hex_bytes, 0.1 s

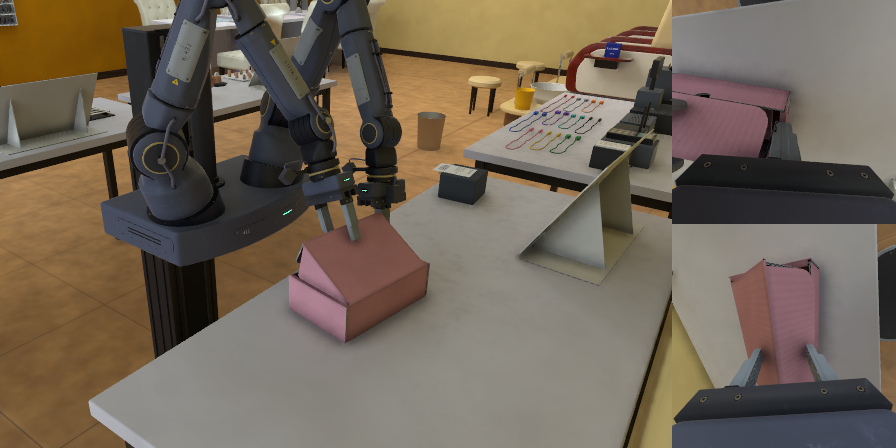R 28 496 1012, 30 90 -30, -63 43 64, 62. L 118 538 1099, 6 97 -24, 69 13 71, 0. Base. Camera 1409, 1 42 91, 100 -3 0

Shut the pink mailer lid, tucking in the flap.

80F7EC8117668027FE70881880C82B800800800FFF800800800
